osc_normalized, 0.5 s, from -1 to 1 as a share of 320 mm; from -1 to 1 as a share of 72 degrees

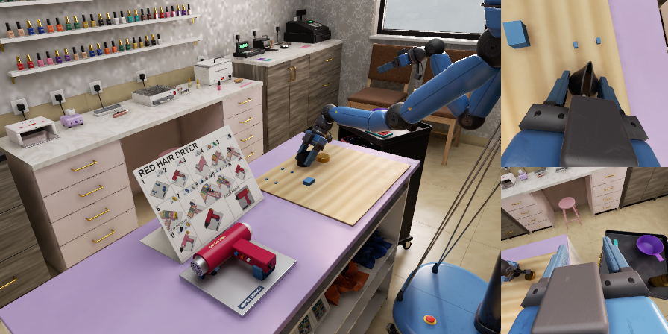R 553 -257 344, 88 -8 -47, -9 -100 0, 68. L 680 214 34, 22 53 -82, 93 -38 0, 55. Base. Camera -53 1416 730, 58 -68 -46, -77 -63 -4

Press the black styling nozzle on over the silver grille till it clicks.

[0.002, 0.000, 0.001, 0.000, 0.000, 0.000, -0.44, -0.098, 0.011, 0.264, -0.302, 0.029, 0.030, 0.05, 0.000, 0.000, 0.000]
